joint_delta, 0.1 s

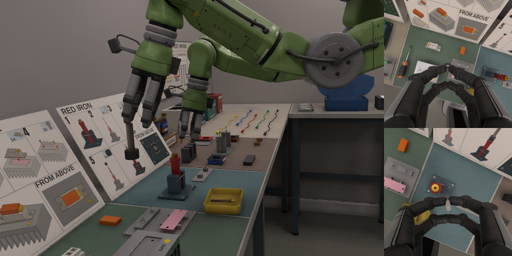R joints -25 -10 67 49 144 111 -125, 539 13 148, 24 10 -96, 41 -91 1, 0, tips 18 -8 130, 18 8 130, -18 5 128, -18 -5 129. L joints 14 -23 83 65 131 133 -139, 523 311 270, 33 9 -94, 24 -97 0, 1, tips 18 7 147, 18 -9 147, -18 -5 145, -18 5 145. Torso joints 833. Base. Camera 211 882 382, 33 -92 -21, -95 -32 -6

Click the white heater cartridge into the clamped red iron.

R478554464468517478508499t500515489i500476482m500479485r500521484 L500498501501500501499499t500485493i500522489m500518490r500482490 B500500500
